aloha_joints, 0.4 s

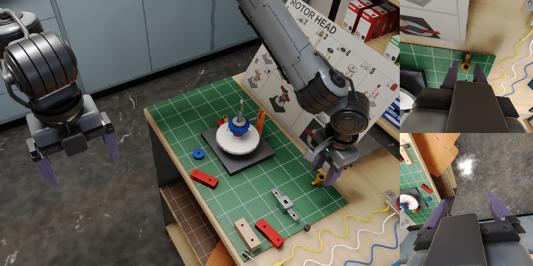R joints -17 7 -18 119 7 -101 12, 313 -168 1127, 0 0 -100, 0 -100 0, 94. L joints 14 -5 25 50 21 -59 46, 425 334 895, 0 0 -100, 100 -5 0, 38. Torso joints 786. Base. Camera 728 -167 1619, -58 31 -75, 48 88 0
[0.247, -0.094, 0.430, 0.870, 0.371, -1.029, 0.803, 0.40, -0.295, 0.124, -0.314, 2.082, 0.121, -1.765, 0.217, 1.00, 0.786, 0.000, 0.000, 0.000]

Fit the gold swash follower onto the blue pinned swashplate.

[0.298, -0.069, 0.457, 0.725, 0.328, -0.940, 0.831, 0.40, -0.295, 0.124, -0.313, 2.082, 0.121, -1.765, 0.217, 1.00, 0.786, 0.000, 0.000, 0.000]
